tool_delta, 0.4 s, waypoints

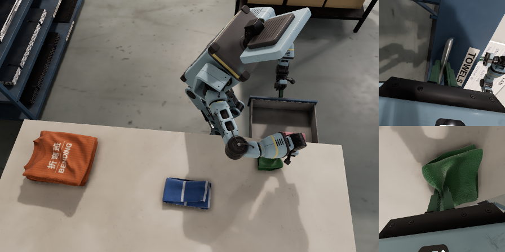R 446 1556 604, -22 98 2, -97 -22 9, 9. L 568 1734 1081, -8 33 -94, -3 -94 -33, 12. Base. Camera 2418, -2 89 46, 100 3 0

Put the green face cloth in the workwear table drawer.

R481590404495500500496 L500500500500500500494 B500500500
